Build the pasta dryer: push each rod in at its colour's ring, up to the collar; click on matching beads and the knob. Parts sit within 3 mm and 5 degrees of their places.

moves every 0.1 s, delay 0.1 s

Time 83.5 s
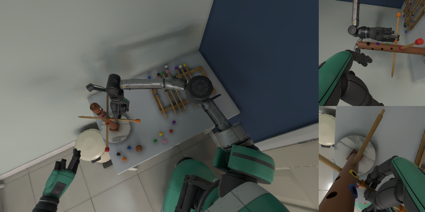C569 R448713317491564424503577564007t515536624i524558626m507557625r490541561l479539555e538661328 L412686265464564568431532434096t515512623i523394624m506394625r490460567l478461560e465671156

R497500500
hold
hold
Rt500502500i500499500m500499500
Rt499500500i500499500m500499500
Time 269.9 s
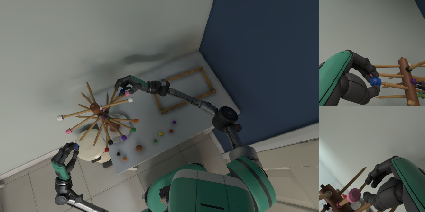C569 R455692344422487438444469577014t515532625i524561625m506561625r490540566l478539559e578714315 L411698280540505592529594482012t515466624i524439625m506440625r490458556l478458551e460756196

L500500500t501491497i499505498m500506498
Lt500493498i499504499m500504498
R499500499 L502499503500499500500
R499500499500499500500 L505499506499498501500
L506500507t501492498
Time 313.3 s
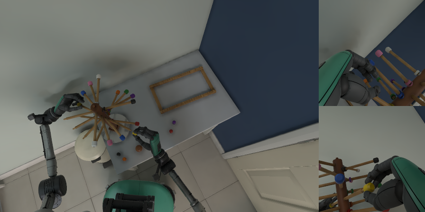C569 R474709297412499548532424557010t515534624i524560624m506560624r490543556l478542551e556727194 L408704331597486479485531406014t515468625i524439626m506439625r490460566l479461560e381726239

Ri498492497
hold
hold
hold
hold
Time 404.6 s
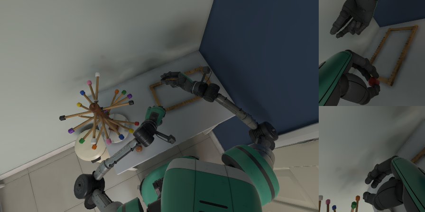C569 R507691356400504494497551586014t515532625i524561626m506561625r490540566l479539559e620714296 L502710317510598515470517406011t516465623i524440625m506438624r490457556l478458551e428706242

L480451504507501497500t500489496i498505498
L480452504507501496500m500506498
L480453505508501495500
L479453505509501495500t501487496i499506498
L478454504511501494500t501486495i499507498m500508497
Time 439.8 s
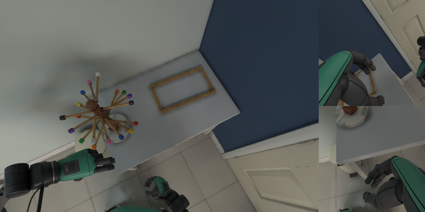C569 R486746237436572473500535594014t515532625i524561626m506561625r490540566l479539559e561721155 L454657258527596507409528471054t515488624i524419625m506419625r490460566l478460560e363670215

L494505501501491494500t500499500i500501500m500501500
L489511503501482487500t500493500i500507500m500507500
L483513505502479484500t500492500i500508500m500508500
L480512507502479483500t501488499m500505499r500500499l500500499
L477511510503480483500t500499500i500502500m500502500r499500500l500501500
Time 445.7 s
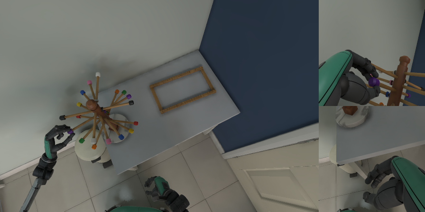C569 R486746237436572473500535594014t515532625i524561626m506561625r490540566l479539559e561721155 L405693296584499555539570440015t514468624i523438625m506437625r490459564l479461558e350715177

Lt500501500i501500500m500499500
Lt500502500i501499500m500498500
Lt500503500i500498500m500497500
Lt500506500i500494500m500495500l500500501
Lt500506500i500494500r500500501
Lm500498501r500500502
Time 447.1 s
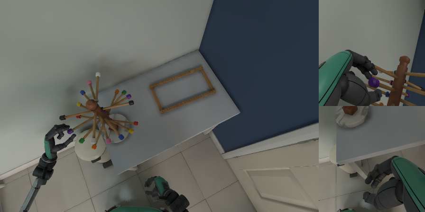C569 R486746237436572473500535594014t515532625i524561626m506561625r490540566l479539559e561721155 L405693296584499554539570440029t515475624i524431625m506432626r490460566l478461559e350715177

L485507478500495501500i500499500
L488514469500490502500
L504521466501484501500
L520524470501479500500e563556454
L529519487501481499500
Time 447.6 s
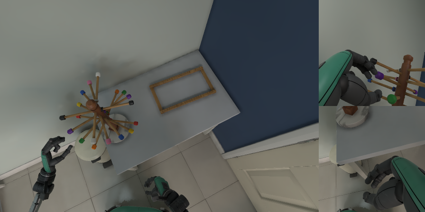C569 R486745237436572473500535594014t515532625i524561626m506561625r490540566l479539559e561721155 L401701283573500569548571448031t515476624i524430625m506431626r490460566l478461559e353723161

L531509503500487498500
L525503512500493498500
L516502514
L509500512
L507499509
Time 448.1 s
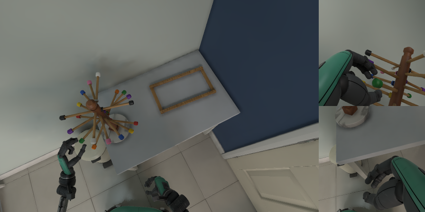C569 R486746237436572473500535594014t515532625i524561626m506561625r490540566l479539559e561721155 L413704286560499580558570458031t515476624i524430625m506431626r490460566l478461559e382739156

L504499505
hold
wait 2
Lt500495500i500505500m500506500
hold
Lt500495500i500505500m500506500
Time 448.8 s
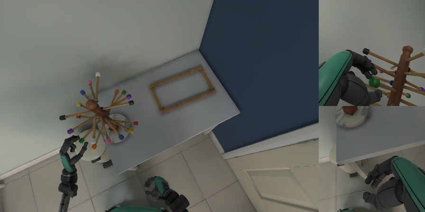C569 R486746237436572473500535594014t515532625i524561626m506561625r490540566l479539559e561721155 L414704287560499580558570457029t515475624i524431625m506432626r490460566l478461559e383739159

Lt500496500i500504500
Lt501490498i499505499m500505498
Lt500499500i500502500m500501500
Lt500497499i500503499m500503499
Lt500492498i499504499m500506498r500500497l501499498
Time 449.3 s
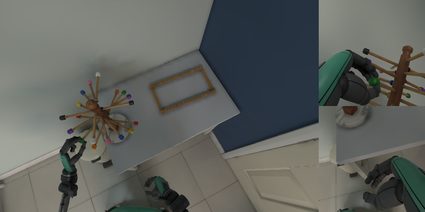C569 R486746237436572473500535594014t515532625i524561626m506561625r490540566l479539559e561721155 L414704287560499580558570457014t516467624i523438625m506438625r490460566l478461559e383739159

Lt501490497i499505499
Lt500492497i499503499r500500497l501500497
L500500499t500493498i500503499r500500497l500500498
L499500497t500496499i500502499m500503499l500500498
L498500497r500500497l500500498
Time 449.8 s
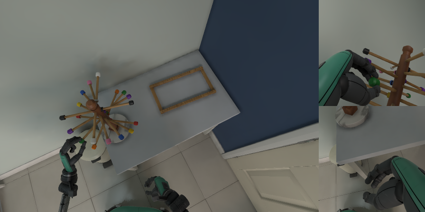C569 R486746237436572473500535594014t515532625i524561626m506561625r490540566l479539559e561721155 L414704287560499580558570457013t516467624i523440625m506439625r490460562l479460556e383739159

Li500501500r500499498l500499498
hold
Lt500496499r500498499
hold
Lt500497500r500499501
Lt500499500i500501500m500501500r500500501
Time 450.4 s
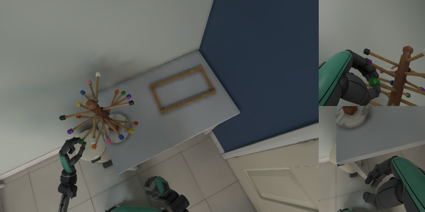C569 R486746237436572473500535594014t515532625i524561626m506561625r490540566l479539559e561721155 L414704287560499580558570457014t515468624i524440625m506439625r490458559l478459554e382739158

Lt500499500i500499500m500499500r500501500
Lt500500499
Lt500501500i500498500m500498500
Lt500503500i500497500m500498500
Lt500503500i500497500m500497500
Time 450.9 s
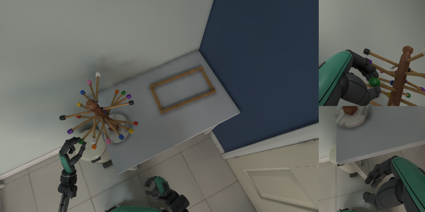C569 R486746237436572473500535594014t515532625i524561626m506561625r490540566l479539559e561721155 L414704287560499580558570457016t515469624i524439625m506438625r490459559l478459554e382739158

Lt500505500i500494500m500494500r500500502l500500502
Lr500502503l501502503
Lr500502503
Lr500500502l500501504
Lr500500502
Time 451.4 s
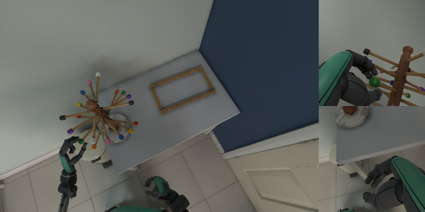C569 R486746237436572473500535594014t515532625i524561626m506561625r490540566l479539559e561721155 L414704287560499580558570457028t515474624i524432625m506431625r491461562l479461556e382739158

Ll500500502
Lr500500502
hold
hold
L495499493t500501500i500499500m500499500r499499501
L490499486501499502500
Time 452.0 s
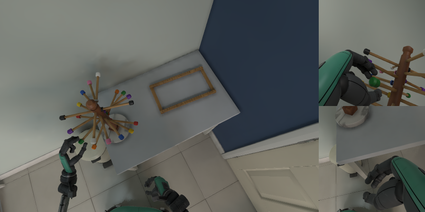C569 R486746237436572473500535594014t515532625i524561626m506561625r490540566l479539559e561721155 L414704286560499580558570457029t515475624i524432625m506431626r491461565l479461559e382739158

L488500479503497507500i500499500
L490502475506494513500t500501500
L497506476509492518500
L505509482510490521500
L513512488511490521500
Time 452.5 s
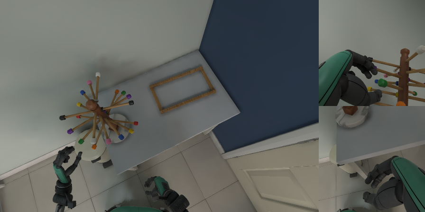C569 R486745237436572473500535594014t515532625i524561626m506561625r490540566l479539559e561721155 L409706275552503586545584470031t515476624i524431625m506430626r490460566l479461559e378738148

L519515493511490521500
L523516497511491521500
L524515501511491521500
L523512506511492519500
L521509510509494515500
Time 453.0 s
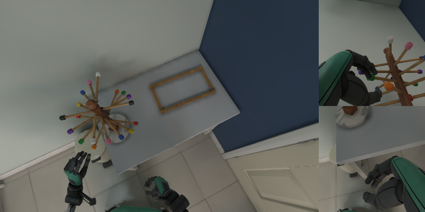C569 R486746237436572473500535594014t515532625i524561626m506561625r490540566l479539559e561721155 L419714274534501594512599494031t515476624i524431625m506430626r490460566l479461559e384739146

L515505514505497508500
L508502515
L504499514
L503499512
L502500507
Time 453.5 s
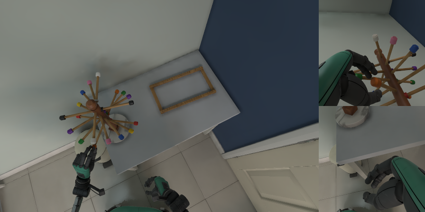C569 R486746237436572473500535594014t515532625i524561626m506561625r490540566l479539559e561721155 L425715281530498595502600501031t515476624i524431625m506430626r490460566l479461559e389740155

hold
hold
hold
L500499500500500501500
Lt500498500i500502500m500503500
Lt500496500i500504500m500506500
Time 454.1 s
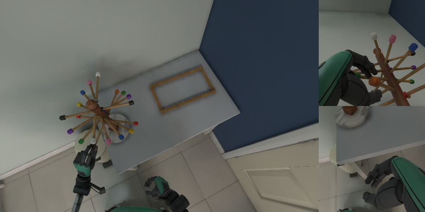C569 R486746237436572473500535594014t515532625i524561626m506561625r490540566l479539559e561721155 L425715282530499595501600501031t515476624i524431625m506430626r490460566l479461559e389740157

Lt500496500i500504500
Lt500496500i500504500m500505499
Lt500497500i500504500
Lt500497500m500502500
Lt500496499m500502499
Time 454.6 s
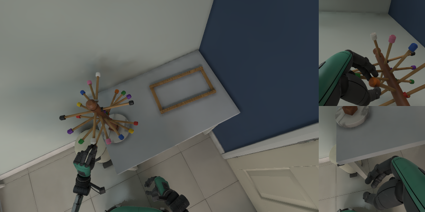C569 R486746237436572473500535594014t515532625i524561626m506561625r490540566l479539559e561721155 L425715282530499595501600501018t515471624i524437625m506438625r490460566l479461559e389740157

Lt501486496i499507498m500508498r500500498l500499498
Lt500499500i500501500m500501500r500500501l500500501
Lt500493498i499503499m500504498r500500499l500500499
Lt501485495i499506498m499508496r500500497l501500497
Li499507498r500500497l501499497
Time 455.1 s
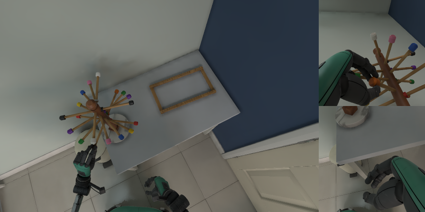C569 R486746237436572473500535594014t515532625i524561626m506561625r490540566l479539559e561721155 L425715282530499595501600501013t515467623i524440625m507439624r490460565l478461558e389740157

Lt501486496m499507497r500500497l501499497
L499499498t500493498i499504499m500504499r500500497l501499498
L499498496t500494499l500500498
Lt500496499i499503499m500503499r500499497l500500498
Lt500497499i499502499m500502499l500500498
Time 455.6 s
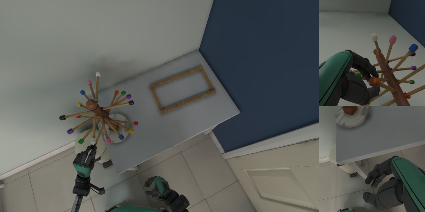C569 R486746237436572473500535594014t515532625i524561626m506561625r490540566l479539559e561721155 L425715281530499595501600501012t515467624i524440625m506440625r490460560l479460554e389740156

Lt500498500i500501500m500501500l500499498
Lt500499500r500498499l500499500
Li500501500m500501500r500499500l500500501
Lt500499500m500501500r500500501
Lt500500499i499500500m500500499r500501500l500501500
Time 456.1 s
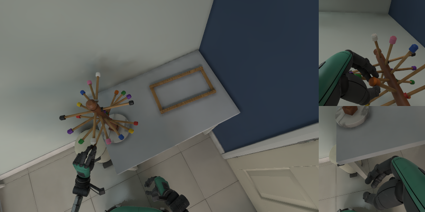C569 R486746237436572473500535594014t515532625i524561626m506561625r490540566l479539559e561721155 L425715281530499595501600501014t515468624i524439625m506439625r490458558l478459553e388740156

Lt500501500i500499500m500499500r500501500
Lt500502500i500498500m500498500
Lt500503500i500497500m500497500
Lt500505500i500495500m500494500r500500501l501500501
Li500495500r500501504l500500503
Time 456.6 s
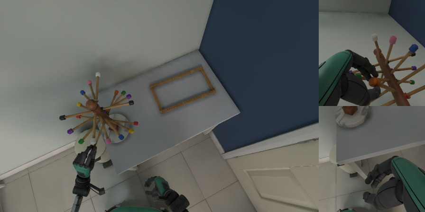C569 R486746237436572473500535594014t515532625i524561626m506561625r490540566l479539559e561721155 L425715281530499595501600501019t515471624i524437625m506437625r490459558l478460553e388740156

Lt500503500i500496500m500496500l500500503
Lt500502500r500500504l500500503
Lr500499503l500500502
Lr500500502
Lr500500502l501500502
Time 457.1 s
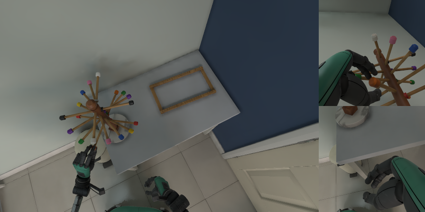C569 R486746237436572473500535594014t515532625i524561626m506561625r490540566l479539559e561721155 L425715281530499595501600501028t515475624i524432625m506432625r490460564l478460557e388740156

Lr500500502l501501502
Ll501500501
L499499498t500501500i500499500m501499500l500501501
L498499492l500500501
L497499485500499501500i500499500
L500492475502496505500
L505483468504493510500
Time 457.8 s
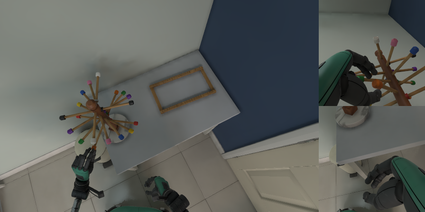C569 R486746237436572473500535594014t515532625i524561626m506561625r490540566l479539559e561721155 L424714277529499596500600501030t514476624i524431625m507431625r490460566l479461560e388740152

L510473468506491516500
L514466475506491520500
L515462486506493523500
L514461495506496524500
L513460505506498524500
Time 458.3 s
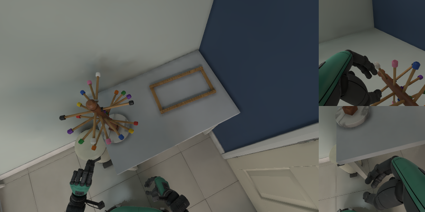C569 R486745236436572473500535594014t515532625i524561626m506561625r490540566l479539559e561721155 L430698264516497599466594509030t514476624i524431625m507431625r490460566l479461560e387739141

L513460512504498524500
L514461520502494523500
L515465524501491520500
L512477523498488512500
L507491519496487504500
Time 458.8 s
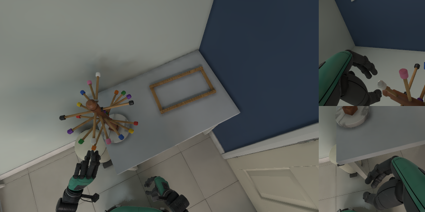C569 R486746237436572473500535594014t515532625i524561626m506561625r490540566l479539559e561721155 L437678273506497600431572507030t514476624i524431625m507431625r490460566l479461560e372735163

L504498517496491500500
L501500516
L499500514
L499500512
L500500507
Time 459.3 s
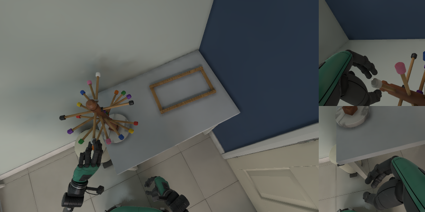C569 R486746237436572473500535594014t515532625i524561626m506561625r490540566l479539559e561721155 L437678281496501600430572496030t514476624i524431625m507431625r490460566l479461560e380736172

hold
L500500500
hold
Lt501498500i500503500m500502500
Lt501496500i500505500m500504500
Li500505500
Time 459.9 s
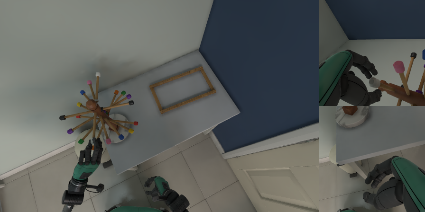C569 R486746237436572473500535594014t515532625i524561626m506561625r490540566l479539559e561721155 L437678283496501600430572496028t515475624i524432625m507432625r490460566l479461560e380735173

Lt500497500i500505500m500504500
Lt500497500m500504500
hold
Lt500501500m499500500
Lt500493498i499505499m499503499r500500499l500500499
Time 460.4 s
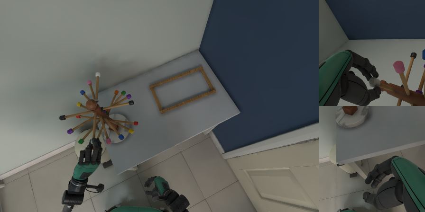C569 R486746237436572473500535594014t515532625i524561626m506561625r490540566l479539559e561721155 L437678283496501600430572496017t515470624i524438625m507438625r490460566l479461560e380735173

Lt500499500i500501500m500501500
Lt500496499i500502499m500502499
Lt502487496i499507497m500505497r500500498l501500498
Lt503478492i498512496m500510496r500500497l501500497
Lt502483494i498509497m500507497
Lt502484495r500500497l501500498
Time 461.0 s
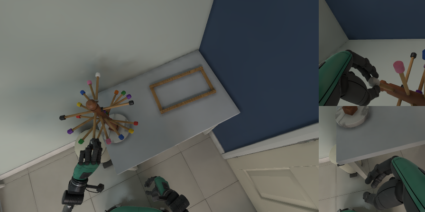C569 R486746237436572473500535594014t515532625i524561626m506561625r490540566l479539559e561721155 L437678283496501600430572496012t515467623i524440625m506440624r490460563l479461557e380735173

Lt501489497i499507498m499505499r500500497l500500498
Lt501490497i499506498m499504499l500500498
Lt501491498m500503499r500500497l500500498
L500500498t501493498i499505499l500499498
L500500495t501494498i500504499m500502499r500499497l500499498
L501500494t501495499i500503499m500501500
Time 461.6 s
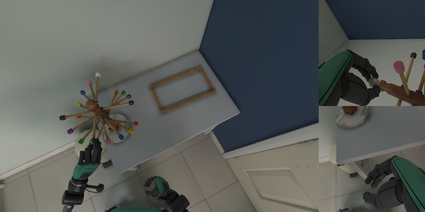C569 R486746237436572473500535594014t515532625i524561626m506561625r490540566l479539559e561721155 L437678282496501600430572496013t515468624i523440625m506440624r491460559l479460553e380735173

L501499494t500496499r499499499l500499499
L501500495r499498499
L500500495t501495499m500502499
Lr500499500
hold
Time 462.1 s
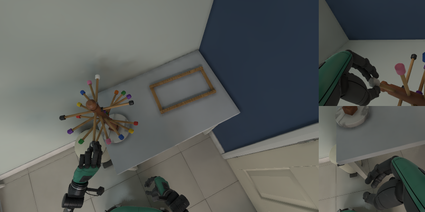C569 R486746237436572473500535594014t515532625i524561626m506561625r490540566l479539559e561721155 L438678280496501600430572496014t515468624i524440625m506439625r490458557l478459552e380736171

hold
hold
Ll500500501
Lr500500501
L500499499
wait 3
Lt500498500i500502500m500501500
Lt499500500i500501500m500501500
Lt500501500i500499500m500499500
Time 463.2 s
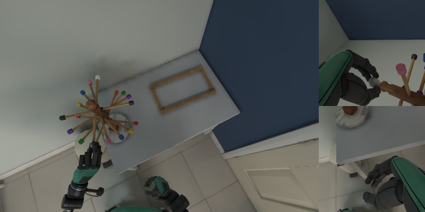C569 R486746237436572473500535594014t515532625i524561626m506561625r490540566l479539559e561721155 L438678279496501600430572496014t515469624i524440625m506439625r490458558l478459552e380736171

Lt500501500i500498500m500498500
Lt500502500i500497500m500497500
Lt500503500i500497500m500497500
Lt500504500i500494500m500495500r500501502l500501502
Lm500495500r500501505l500501504
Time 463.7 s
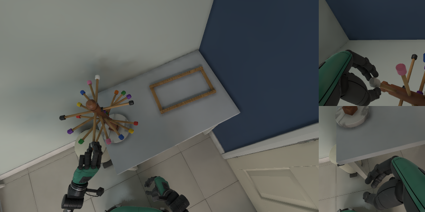C569 R486746237436572473500535594014t515532625i524561626m506561625r490540566l479539559e561721155 L438678279496501600430572496020t515471624i524437625m506436625r490458558l478459552e380736171

Lt500502500i500496500l500500503
Lr500500503l500500503
Lt500501500r500500502
Lr500500502
Lr500500502l501500501
hold
Lr500501501
R497500509504504501500t500496500i500505500m500505500 L501500496r500501501l500501501
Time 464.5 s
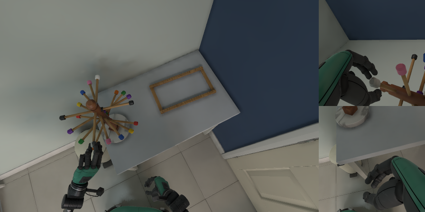C569 R486746237436572473500535594014t515532625i524561626m506561625r490540566l479539559e561721155 L438678279496501600430572496028t515475624i524431625m506432625r490459565l478460558e380736171

R493499525511512501500t500492500i500508500m500509500 L501500490
R490494535516518501500 L496502482502500501500
R490485536518520501500 L486505474506499501500l501500501
R490476534518520500500 L475509471511499501500
R489468532519520499500 L466512472516499502500
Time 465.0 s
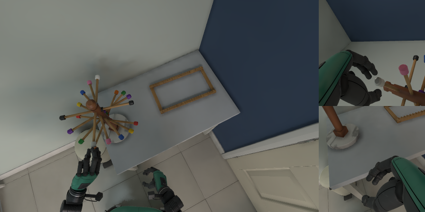C569 R483744248433574496517520597029t515525625i524569626m506569625r490540566l479539559e554727155 L437678274496499600430571498029t515475624i524431625m506432625r490460566l478461559e379737162

R488463531520520499500 L462515477519499502500
R487460529520519499500 L461516483522499503500
R486457526521518499500 L469513489518499502500
R484455523523516498500e460511513 L484507495509499501500
R482455520524514498500e462508512 L495502499
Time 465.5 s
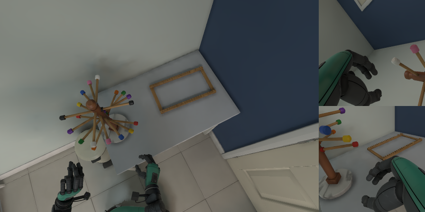C569 R477724268442566548552484584030t515524625i524569626m506570625r490540566l479539559e536736161 L417684261495466594427565520029t515475624i524431625m506432625r490460566l479461560e383738142

R480456516524513499500e470503515
R477459512525511499500e485496520
R475462509526509499500e498491526
R474466505526506499500e499491525
R474471501526504498500e498491523
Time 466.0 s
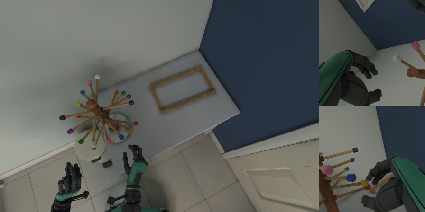C569 R467701277458538583567450556030t515524625i524569626m506570625r490540566l479539559e524735171 L416685261494464593427565521029t515475624i524431625m506432625r490460566l479461560e384739141

R473477498526503498500e496491521
R473484499524501498500e492492518
R477490504517500499500
R485495510508499500500
R492498514
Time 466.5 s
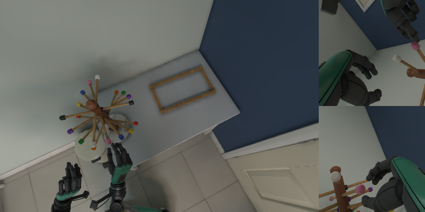C569 R453688279463501593567431527030t515524625i524569626m506570625r490540566l479539559e520731181 L416685261494464593427565521029t515475624i524431625m506432625r490460566l479461560e384739141

R496500513
R497500509
hold
R500499501
hold
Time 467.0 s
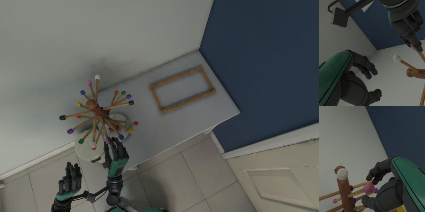C569 R450688284463499593567430526030t515524625i524569626m506570625r490540566l479539559e517730185 L416685261494464593427565521029t515475624i524431625m506432625r490460566l479461560e384739141

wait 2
Rt500505500i500497500m500497500
Rt500508500i500494500m500495500
Rm500495500
Ri500495500m500495500
Rt500508498i499496499m500496499
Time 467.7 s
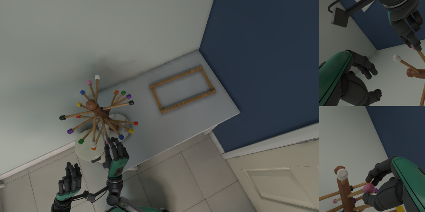C569 R450688284463499593567430526019t515531625i524564626m506566625r490540566l479539559e517730185 L416685261494464593427565521029t515475624i524431625m506432625r490460566l479461560e384739141

Rt500500499i500498500m500498500
Rt500499500
Rt500498500m501499500
Rt500499500m501499500
Rm500499500
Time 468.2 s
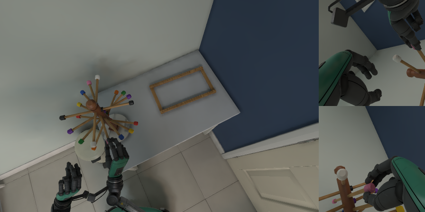C569 R450688284463499593567430526015t515532624i524562626m506563625r490540566l479539559e517730185 L416685261494464593427565521029t515475624i524431625m506432625r490460566l479461560e384739141

hold
R501500498t500501500
R502500497
R503500496
R503500497
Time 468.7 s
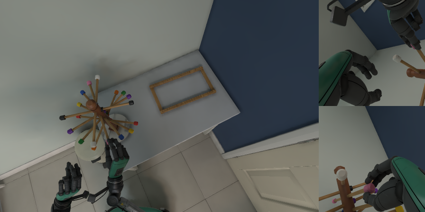C569 R451688283463499593567430526015t515531624i524562626m506562626r490540566l479539559e518730184 L416685261494464593427565521029t515475624i524431625m506432625r490460566l479461560e384739141

R501500498
R500500499
hold
hold
Rt500495500i500506500m500505500
Rt500492500i500507500m500507500
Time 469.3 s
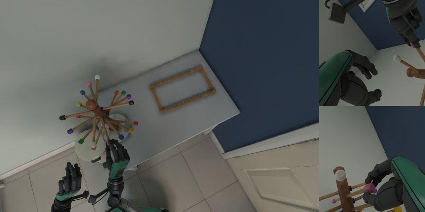C569 R451688282463499593567430526016t515531624i524562626m506562626r490540566l479539559e518730183 L416685261494464593427565521029t515475624i524431625m506432625r490460566l479461560e384739141

Rt500493500
Rt500497500
hold
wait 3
R503499492t500499500i500501500m500501500
R507499484499500500500
